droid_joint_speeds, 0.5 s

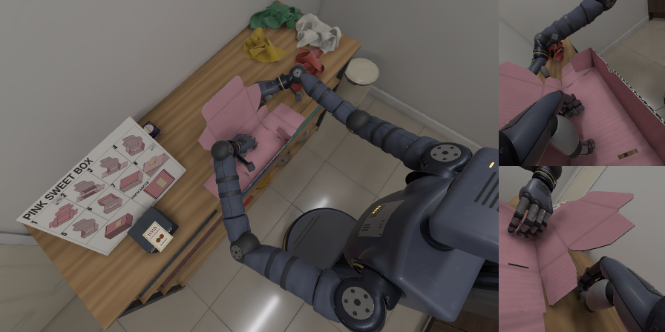R joints 52 20 -17 50 86 -64 -67, 728 -180 879, 30 44 -85, 47 71 53, 0, tips 16 44 120, 20 52 124, 5 52 123, -12 58 121, -28 60 109. L joints 62 16 -49 70 78 -81 -46, 597 19 877, 1 0 -100, -7 100 -1, 57, tips 14 -11 124, 21 -84 125, 4 -82 125, -12 -85 121, -27 -87 109. Torso joints 630. Base. Camera 311 287 1749, 26 -25 -93, -76 -65 -4

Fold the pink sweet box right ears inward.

[-0.33, 0.21, 0.05, 0.65, -0.02, -0.02, 0.34, 0.93, -0.008, -0.056, 0.028, 0.002, 0.036, 0.015, -0.002, 0.019, 0.007, 0.000, 0.000, 0.000, 0.000, 0.000, 0.000, 0.00, 0.00, 0.00, 0.00, 0.00, 0.00, 0.00, 0.39, 0.000, 0.000, 0.000, 0.000, 0.000, 0.000, 0.000, 0.000, 0.000, 0.000, 0.000, 0.000, 0.000, 0.000, 0.000, 0.000, 0.000, 0.000, 0.000]
